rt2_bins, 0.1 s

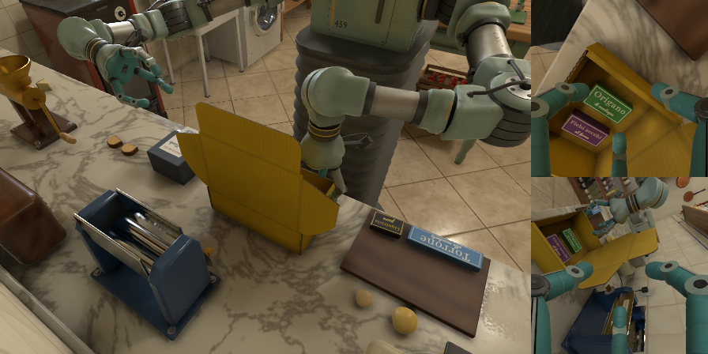R 560 -268 289, -2 97 -24, 81 15 56, 65, tips 0 -41 147, 35 20 147, -35 20 147. L 486 102 120, 1 0 -100, 34 94 0, 76, tips 0 47 146, 39 -23 146, -39 -23 146. Base. Camera 948 294 662, -57 -40 -72, -56 83 -3

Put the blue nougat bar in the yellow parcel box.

0 128 128 128 128 128 128 136 128 128 128 128 128 128 128 128 128 122 146 127 128 129 108 120 128 132 129 133 125 129 123 125 129 128 128 128
